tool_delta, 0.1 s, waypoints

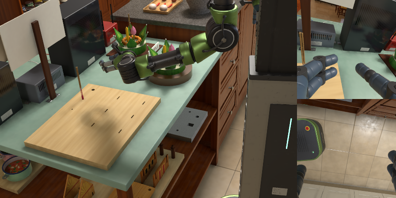R 440 707 1621, 0 100 0, 20 0 98, 126, tips 0 -75 146, 12 74 147, -12 74 147. L -217 714 1397, -67 33 67, 65 -18 74, 28, tips 0 23 146, 12 -22 147, -12 -22 147. Base. Camera 896, -4 55 84, 100 7 0

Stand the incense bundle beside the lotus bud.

R500500500500500500500 L497413521536540515499t500500500i500500500m500500500 B500500500
